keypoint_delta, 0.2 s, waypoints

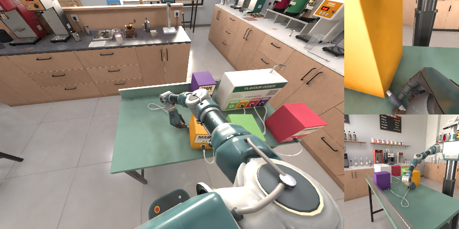R 81 676 427, 58 82 0, -6 4 -100, 7, tips 15 30 125, 16 61 125, 7 43 74, -10 40 66, -21 39 60. Base. Camera 691, 0 79 61, 100 0 0

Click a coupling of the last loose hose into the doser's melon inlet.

R501503500499500494500499509t502518495i502485495m500500498r500501498l501500497 B500500500
